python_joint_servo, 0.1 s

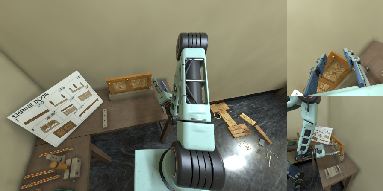R joints 7 63 -4 140 -22 -109 -146, 531 15 223, 98 21 -5, 13 -76 -64, 60. Torso joints 427. Base. Camera -6 133 795, 60 -2 -80, -3 -100 0
arm.servo_j([0.116, 1.105, -0.062, 2.437, -0.383, -1.910, -2.544])
arm.gripper.move(0.060)
torso.move(0.427)
base.move(0.000, 0.000, 0.000)

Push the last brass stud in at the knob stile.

finish()
